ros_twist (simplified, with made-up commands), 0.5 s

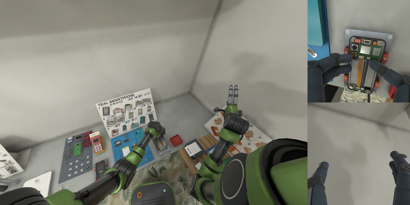R 500 -540 1274, 87 -46 19, -3 34 94, 126, tips 0 -75 146, 12 74 147, -12 74 147. L 505 -102 799, -5 15 -99, 30 -94 -15, 32, tips 0 29 134, 12 -20 131, -12 -20 131. Base. Camera 112 -13 1706, 67 -9 -73, -13 -99 0

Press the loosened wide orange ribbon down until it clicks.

right_twist: {linear: {x: 0.000, y: 0.001, z: 0.000}, angular: {x: 0.00, y: 0.00, z: 0.00}}
right_gripper: {position: 0.126}
right_thumb: {thumb_x: 0.000, thumb_y: 0.000, thumb_z: 0.000}
right_index: {index_x: 0.000, index_y: 0.000, index_z: 0.000}
right_middle: {middle_x: 0.000, middle_y: 0.000, middle_z: 0.000}
left_twist: {linear: {x: 0.000, y: 0.005, z: -0.001}, angular: {x: 0.00, y: 0.00, z: 0.00}}
left_gripper: {position: 0.024}
left_thumb: {thumb_x: 0.000, thumb_y: -0.005, thumb_z: -0.003}
left_index: {index_x: 0.000, index_y: 0.000, index_z: 0.000}
left_middle: {middle_x: 0.000, middle_y: 0.000, middle_z: 0.000}
cmd_vel: {linear: {x: 0.000, y: 0.000}, angular: {z: 0.000}}
